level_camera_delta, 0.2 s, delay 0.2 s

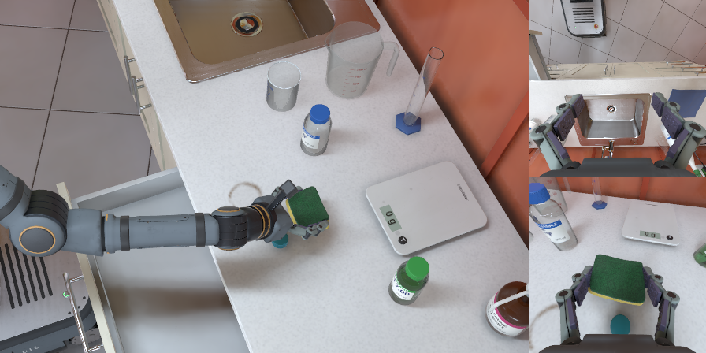R 153 1275 656, 70 55 47, 56 0 -83, 79. L -410 991 1246, 0 100 0, -37 0 93, 106. Camera 1340, 4 87 50, 100 -5 0

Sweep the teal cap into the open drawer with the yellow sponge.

R509508488499501500499 L500500500
